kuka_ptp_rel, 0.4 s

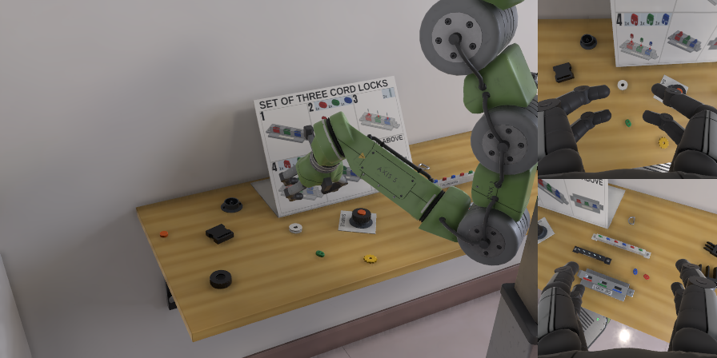R joints 6 7 -2 121 70 -123 94, 527 -129 194, 43 41 -81, 69 -72 0, 126, tips 18 -74 147, 18 74 147, -18 74 147, -18 -74 147. L joints 54 -32 19 126 56 -100 87, 354 395 158, 61 13 -78, 27 -96 5, 52, tips 18 39 141, 18 -29 131, -18 -29 131, -18 29 131. Torso joints 773. Base. Camera -732 506 801, 87 -2 -50, -3 -100 -1

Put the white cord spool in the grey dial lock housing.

R: PTP_REL {A1 0.60, A2 -0.98, A3 -0.21, A4 0.58, A5 -0.96, A6 1.12, A7 -0.13}
L: PTP_REL {A1 -5.26, A2 4.07, A3 -2.12, A4 -5.77, A5 -7.07, A6 6.77, A7 1.07}
L: GRIP(34.9)
L: SET_thumb({thumb_x 0.0, thumb_y -8.2, thumb_z -2.5})
L: SET_index({index_x 0.0, index_y 8.8, index_z -2.5})
L: SET_middle({middle_x 0.0, middle_y 8.8, middle_z -2.5})
L: SET_ring({ring_x 0.0, ring_y -8.8, ring_z -2.5})
